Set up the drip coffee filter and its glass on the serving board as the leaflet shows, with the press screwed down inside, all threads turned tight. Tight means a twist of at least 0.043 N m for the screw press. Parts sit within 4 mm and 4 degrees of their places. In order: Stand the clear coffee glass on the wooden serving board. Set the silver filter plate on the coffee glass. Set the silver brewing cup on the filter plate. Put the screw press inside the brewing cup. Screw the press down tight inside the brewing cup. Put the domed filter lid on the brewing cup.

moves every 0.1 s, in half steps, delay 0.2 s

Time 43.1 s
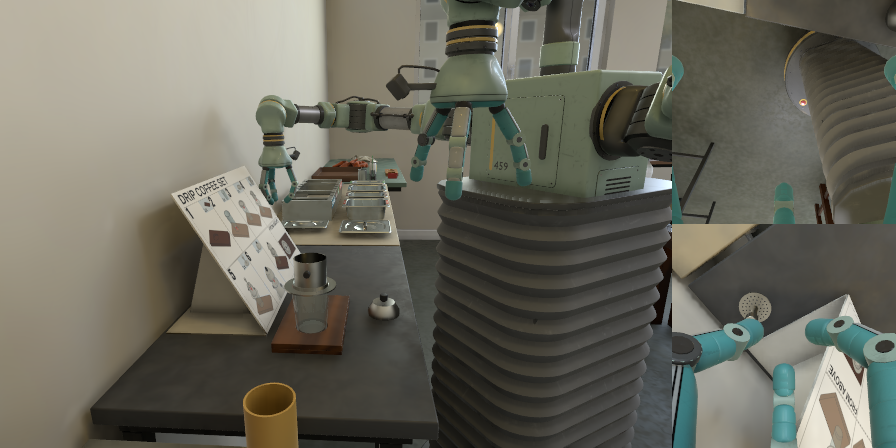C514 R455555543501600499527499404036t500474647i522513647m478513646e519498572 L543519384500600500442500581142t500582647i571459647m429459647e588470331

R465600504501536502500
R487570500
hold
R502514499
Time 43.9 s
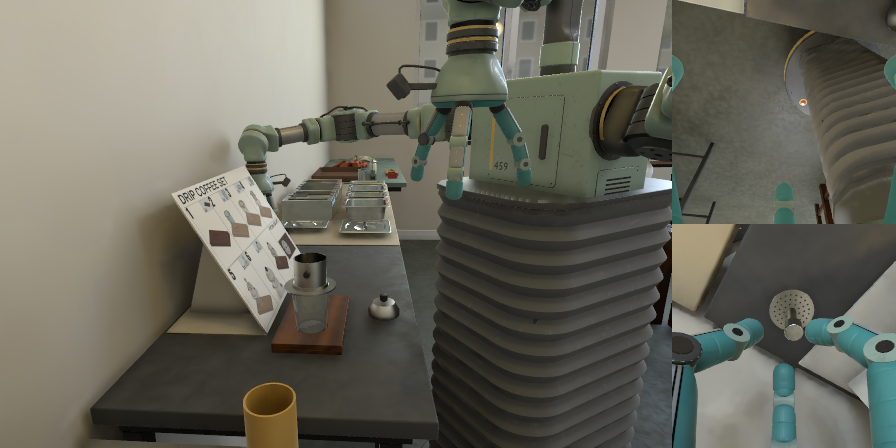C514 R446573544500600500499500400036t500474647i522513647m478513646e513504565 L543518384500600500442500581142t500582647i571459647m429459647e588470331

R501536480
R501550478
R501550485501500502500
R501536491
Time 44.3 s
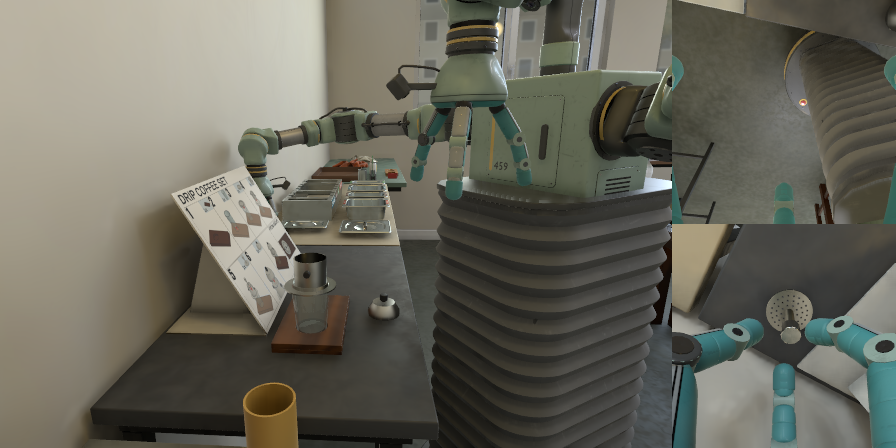C514 R445577542500600500499500400036t500474647i522513647m478513646e512506564 L543518384500600500442500581142t500582647i571459647m429459647e588470331

hold
hold
hold
hold
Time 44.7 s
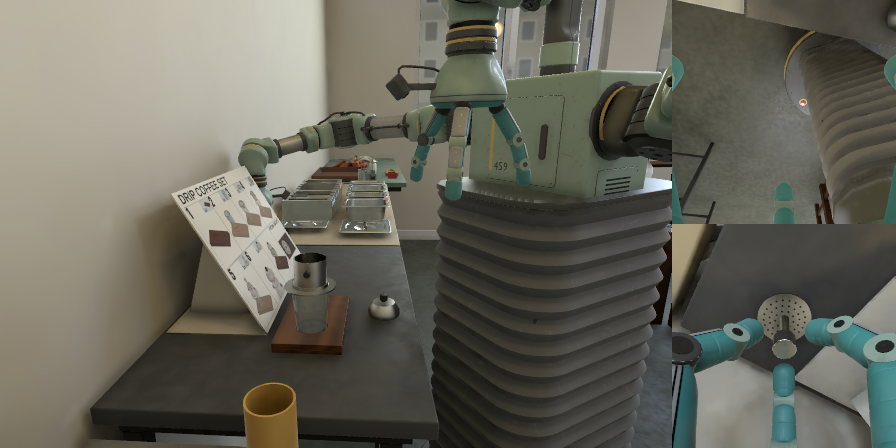C514 R445582541500600500499500400036t500474647i522513647m478513646e511508563 L543518384500600500442500581142t500582647i571459647m429459647e588470331

Rt500505500i497498500m503498500
R504498499i496497500m504498500
Rt500506500m504498500
Rt500506500i496497500m504498500
Rt500505500i496498500m504498500
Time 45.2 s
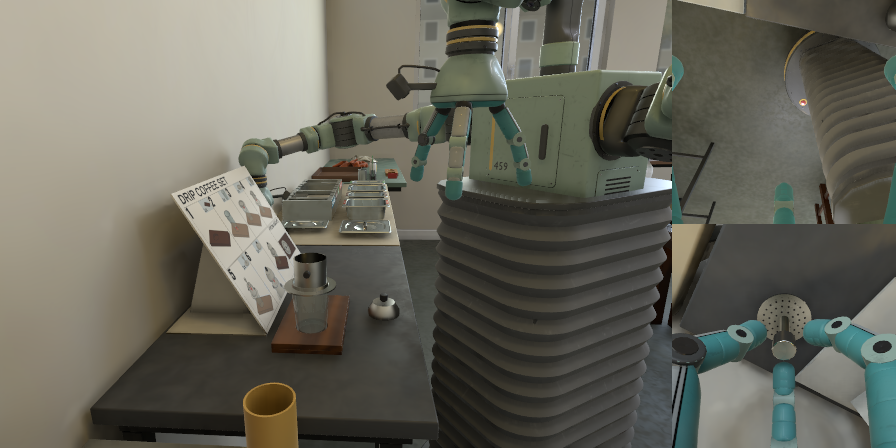C514 R445582541500600500499500400028t500479647i520511647m480511646e511508563 L543518384500600500442500581142t500582647i571459647m429459647e588470331

Rt500506500i496498500m504498500
Rt500506500i495498500m504498500
Rt500506500i496498500m504497500
Rt500501500i498499500m502499500
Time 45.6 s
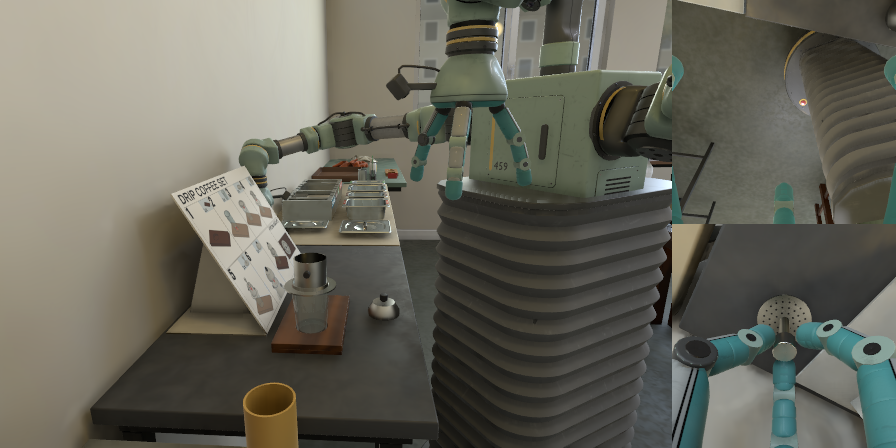C514 R445582541500600500499500400017t500486647i515509647m485509646e511508563 L543518384500600500442500581142t500582647i571459647m429459647e588470331

Rt500505497i494496497m506496497
Rt500510494i488492493m512493493
Rt500514492i483490489m516490489
Rm516491490
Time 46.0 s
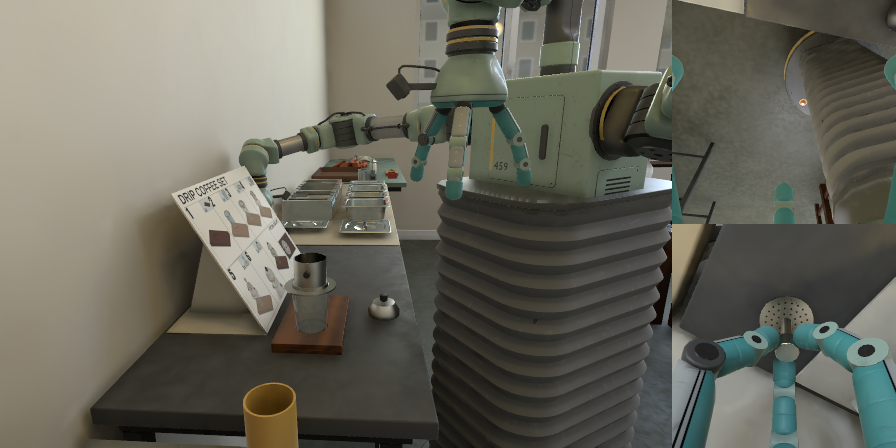C514 R445582541500600500499500400014t500488647i514508647m486508647e511508563 L543518384500600500442500581142t500582647i571459647m429459647e588470331

Rt500512494m515491491
Ri484491491
hold
hold
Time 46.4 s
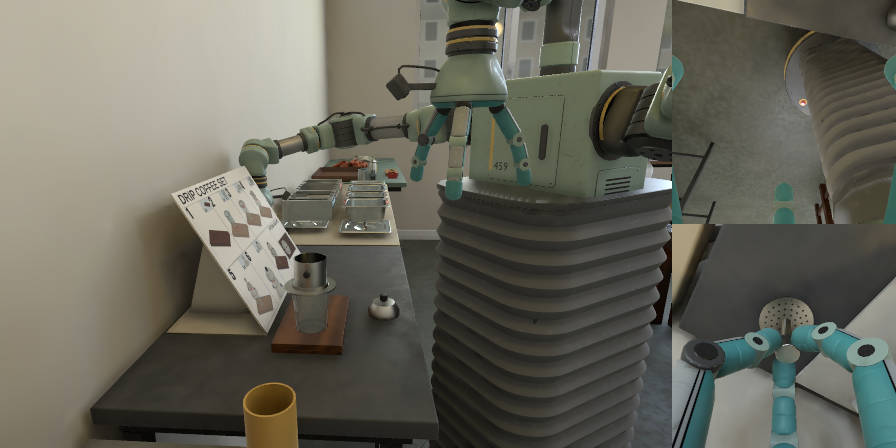C514 R445582541500600500499500400012t500489646i513508646m487508646e511508563 L543518384500600500442500581142t500582647i571459647m429459647e588470331

R522460509500490500500
R546426515500478500500
R580394516500456500500
R610384505500436500500
R631384491500412500500
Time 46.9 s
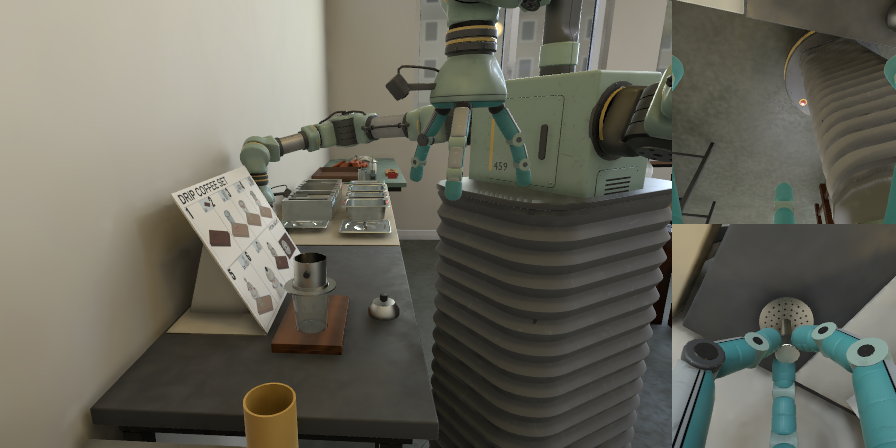C514 R448577543500600500505500400012t500489646i513508646m487508646e516505569 L542519384500600500442500581142t500582647i571459647m429459647e588470331

R637392474499394498500
R623406447499378498500
R602424423499366498500
R572444400501360497500
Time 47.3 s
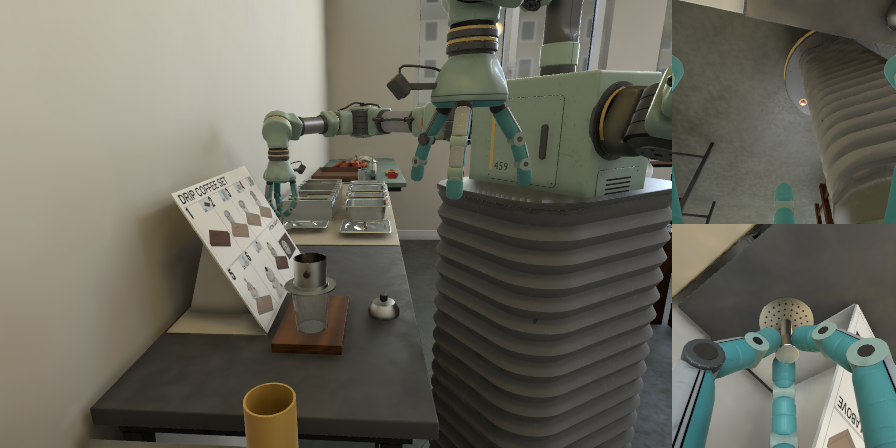C514 R467560542499600500547500412012t500489646i513508646m487508646e528501580 L543518384500600500442500581142t500582647i571459647m429459647e588470331

R547460383501356497500e457476464
R530470372501354497500m516492491
R523476368499354498500
R520478367500356500500
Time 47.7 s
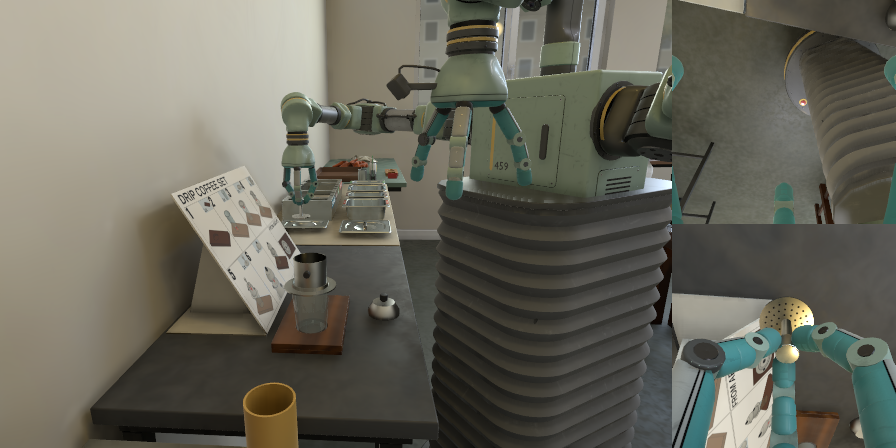C514 R478552527500600500594500465012t500489646i513508646m487508646e525498577 L543519384500600500442500581142t500582647i571459647m429459647e588470331

R520480367498356501500
R520478367498356501500
R520478367499356498500
R519478365500356500500e430460400
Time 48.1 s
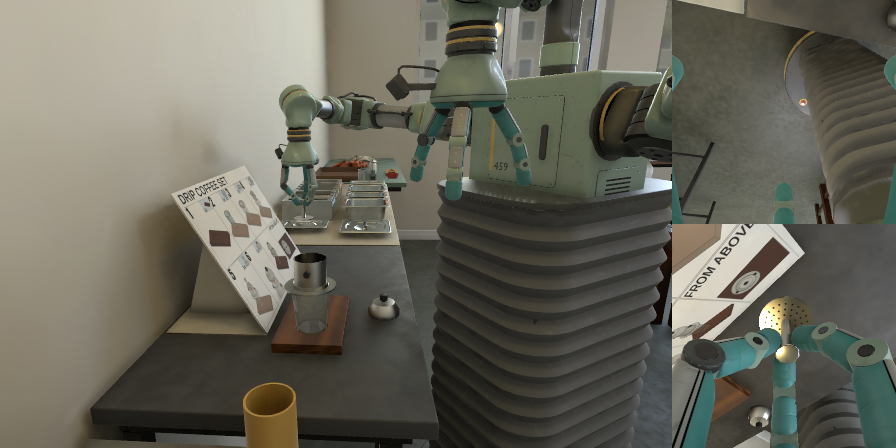C514 R480549507500600500592500539012t500489646i513508646m487508646e514494566 L543518384500600500442500581142t500582647i571459647m429459647e588470331

R519480365500356500500
R519480365500356500500
R518480368498356501500
R518480368497354499500
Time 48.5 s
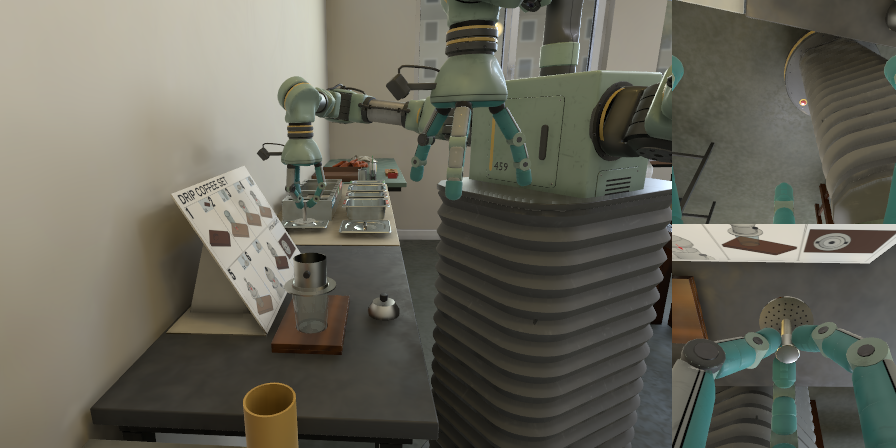C514 R482546487500600501540499592012t500489646i513508646m487508646e504488551 L543519384500600500442500581142t500582647i571459647m429459647e588470331

R518480368499354498500
R518480368500354500500
R518480368500356500500
R520480367498356501500
